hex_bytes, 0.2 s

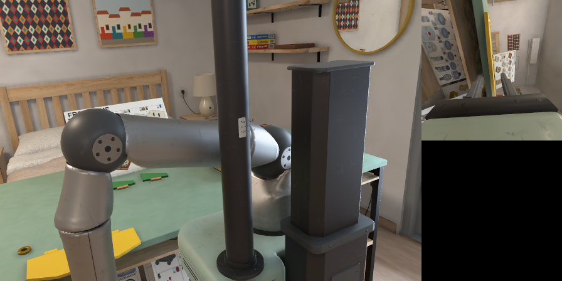R -317 497 640, -46 1 89, 0 -100 1, 41. Base. Camera 502, -2 29 96, 100 7 0

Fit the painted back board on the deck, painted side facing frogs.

8087FF8D47D48007F3A1B800800800
